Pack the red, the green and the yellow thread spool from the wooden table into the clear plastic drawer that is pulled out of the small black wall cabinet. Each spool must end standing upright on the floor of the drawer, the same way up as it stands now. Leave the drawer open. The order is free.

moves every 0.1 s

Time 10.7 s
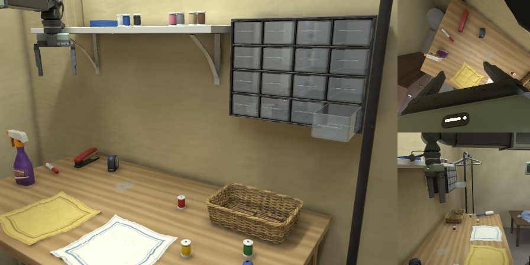C516 R362539589499600500598501522110e362472563

R500500500500500500460
R503500492
R509500479500501500500
R514499466501502500500
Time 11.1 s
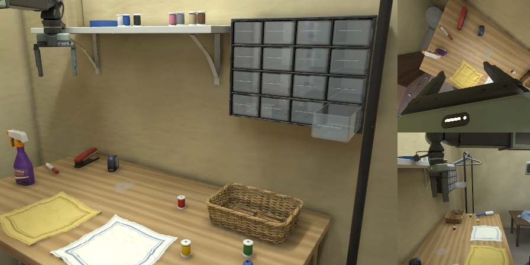C516 R364539583499600501598501521099e364472559

R518499456501502500500
R518500452500502500500
R517500452500503500500
R518500452500503500500
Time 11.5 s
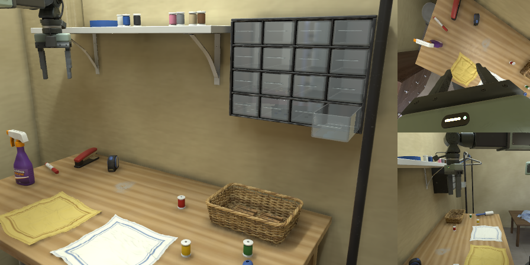C516 R373539562499600502599501517070e371472538

R519500452500503500500
R525500457500504500500
R533500464500505500500
R541500473501506500500
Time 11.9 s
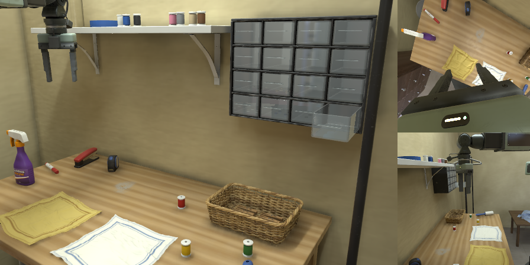C516 R386539544498600504599501510070e381472518

R547500482501506499500
R550500487501507499500
R550500488501507500500
R549500486501507499500
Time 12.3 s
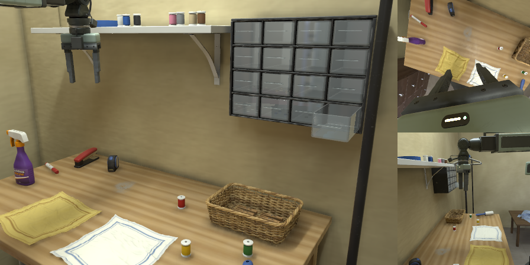C516 R408539538499600506600501500070e399472511

R549499484502507499500
R548499482502507499500
R547500480502507499500
R546500478501508499500
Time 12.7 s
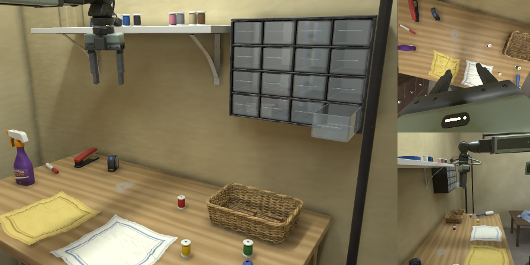C516 R430539530500600510599501489070e416472502

R545499477501508499500
R544499475502507499500
R544499473502507499500
R543500471501507498500
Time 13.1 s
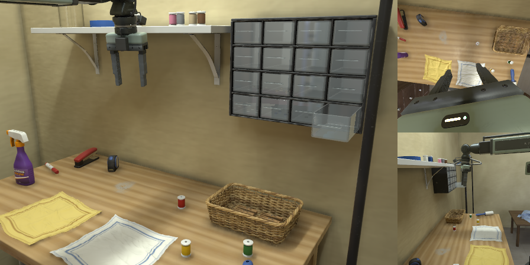C516 R450539519502599512597501477070e432472492

R541500470501507498500
R539499469501507499500
R539499467501507499500
R538499465501507499500
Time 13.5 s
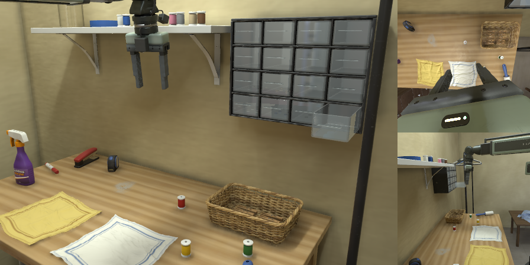C516 R468538505504599514594501467070e445472479

R536500464502507498500
R534499462502508498500
R532499460501508499500
R529499458501507499500
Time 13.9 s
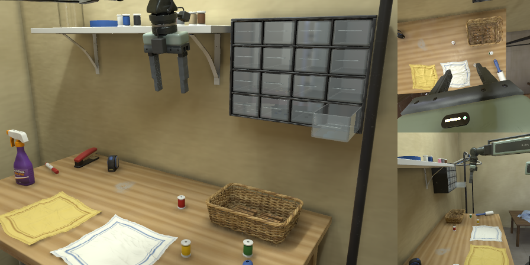C516 R483538488507598517590501456070e457472464

R525500456501507498500
R518499458501506498500
R512499464500506499500
R507500474500504499500
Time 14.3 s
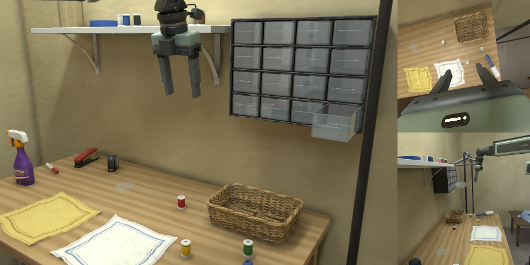C516 R491538470510598518586501448070e462472448

R503500484500502499500
R501500492
R501500497499501500500
hold
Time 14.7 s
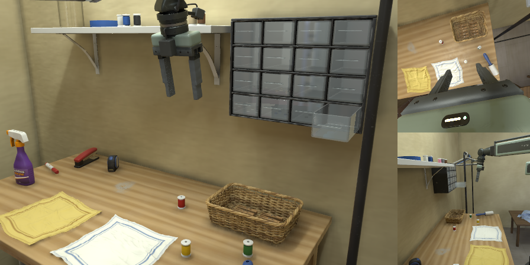C516 R492538467511598518585500447070e462472444

hold
R499499500
R499500500
R500503500
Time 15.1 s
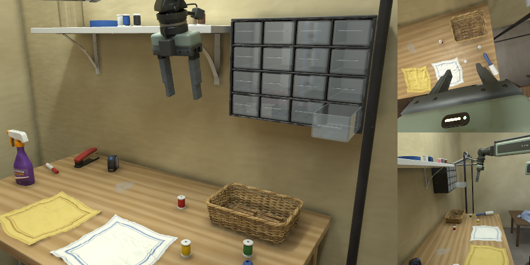C516 R491538467511598517585500447070e461472444

R500507500e501507500
R500511500e500511500
R500514500e500514500
R500517500e500517500
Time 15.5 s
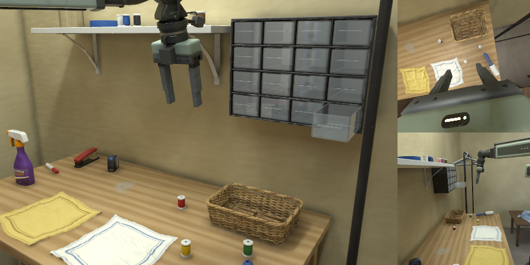C516 R491543467511598517585500447070e462477444

R500520500e500519500
R500522500e501521501
R500525500e502521502
R500528500e502521503
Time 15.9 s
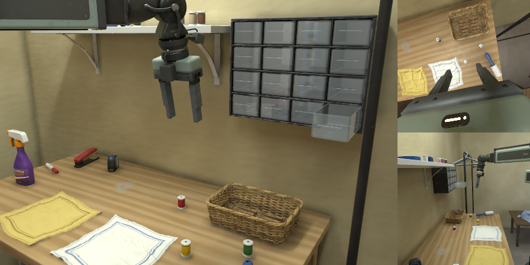C516 R492553467511598517585500447070e462486444

R500528501e502521502
R500528501e501521501
R500528500e501521500
R500527500e500521500
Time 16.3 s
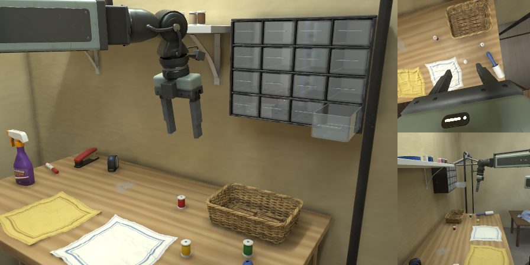C516 R492563467510598516585500447070e462496445

R500527500e500521500
R500527500e500521500
R500527500e500521500
R500527500e500521500
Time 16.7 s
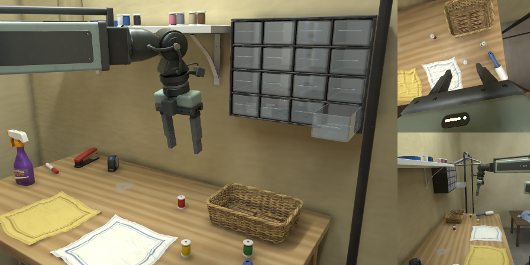C516 R492573467510598517585500447070e462506445

R500527500e500521500
R500527500e500521500
R500527500e500521500
R500528500e501521500
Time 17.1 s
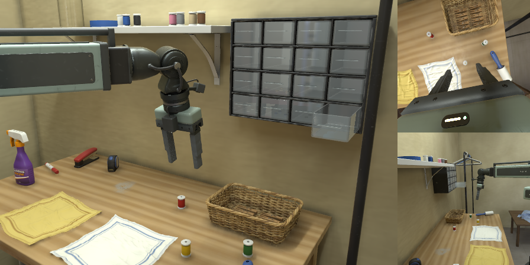C516 R492583467510598517585500447070e462516445

R500528500e501521501
R500527500e500521500
R500527500e500521500
R500527500e500521500
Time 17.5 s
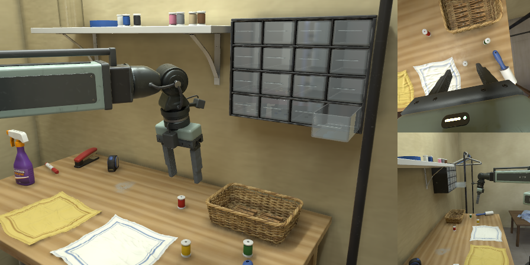C516 R492593467510598517585500447070e462526445

R500527500e500521500
R500527500e500521500
R500526500e500521500
R500528500e500521500
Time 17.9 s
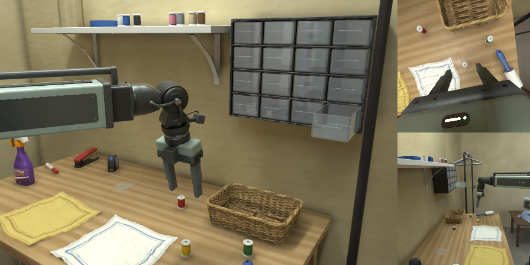C516 R492603467511598517585500447070e462536445

R499527500e500521500
R499527500e500521500
R500527500e501521500
R501528500e501521501
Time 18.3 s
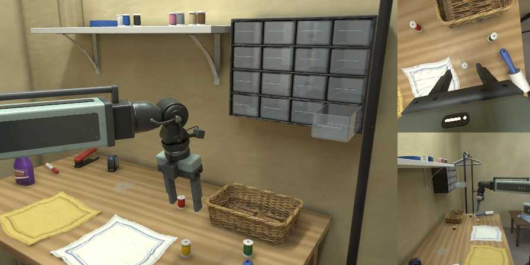C516 R492613467510598517585500447070e462546445

R500527500e501521500
R500527500e500521500
R500527500e500521500
R500527500e500521500
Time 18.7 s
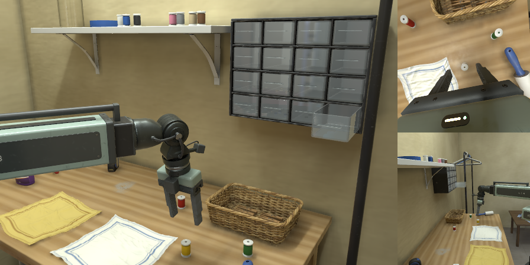C516 R492623467510598517585500447070e462556445

R500525500e500521499
R500521500e499521498
R500517500e499517498
R500511500e500512500
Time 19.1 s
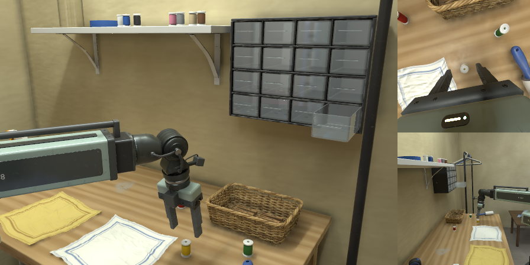C516 R492632467511598518585500447070e462565444

R500507500e500507500
hold
R500501500
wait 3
R500502500
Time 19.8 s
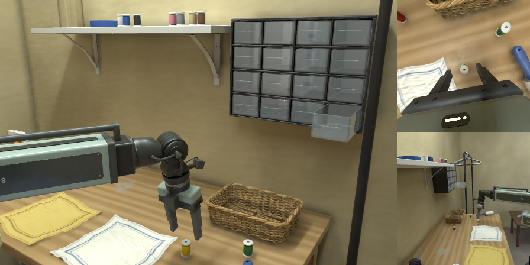C516 R492633467511598517585500447070e462567444

R500509500e500509500
R500517500e500517500
R500523500e501521501
R500525500e501522501
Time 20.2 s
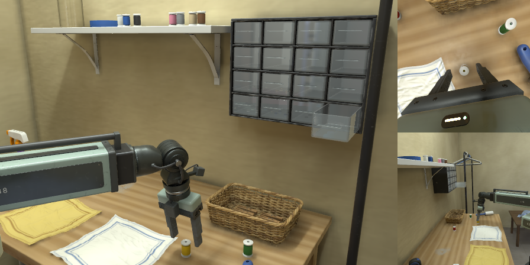C516 R492639467511598517585500447070e462574444

R500523500e500522500
R500518500e499518499
hold
R500501500
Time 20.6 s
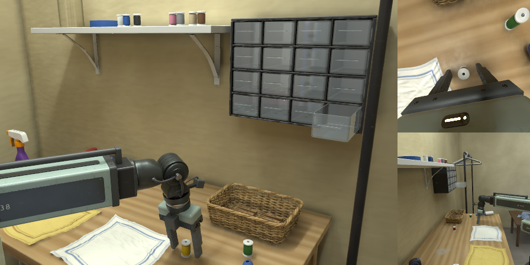C516 R492647467511598517585500447070e462581444

hold
hold
hold
R501500502
R501500503500500500460
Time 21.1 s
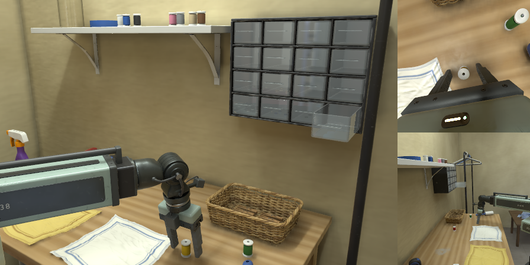C516 R492646467511598517585500447070e462581444

R501501502500500500460
R500500501500500500460
R500500500
hold
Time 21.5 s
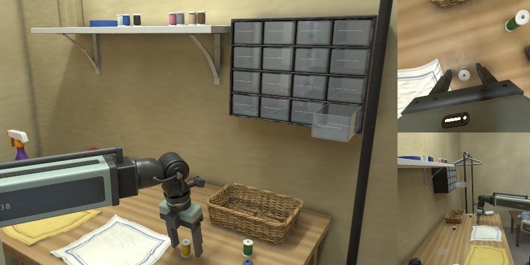C516 R492647468511598517585500447056e462581445

R500500500500500500466
hold
hold
hold
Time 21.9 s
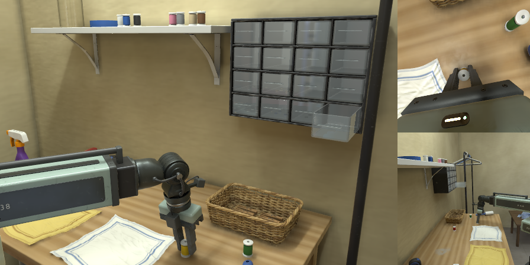C516 R492647468511598517585500447027e462581445

hold
R500500500500500500494
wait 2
R500497500
R500491500e501491500
R500484500e501484500
R500482500e501482500
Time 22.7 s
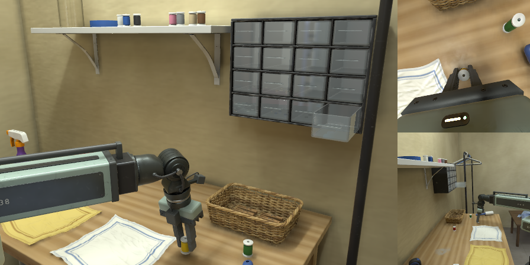C516 R492643468511598517585500447027e462577445

R500485500e501485500
hold
hold
hold
